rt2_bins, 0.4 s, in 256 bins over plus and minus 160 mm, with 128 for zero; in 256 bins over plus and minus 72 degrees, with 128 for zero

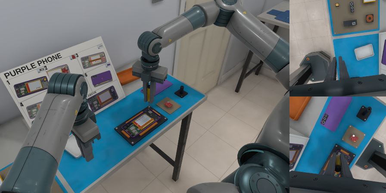R 558 39 930, 0 0 -100, -94 -34 0, 14. L 476 391 976, 0 0 -100, 100 0 0, 9. Base. Camera 83 537 1545, 53 -53 -66, -70 -71 0

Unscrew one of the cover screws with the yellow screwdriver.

0 128 128 128 128 128 215 255 128 128 128 128 128 128 236 128 128 128
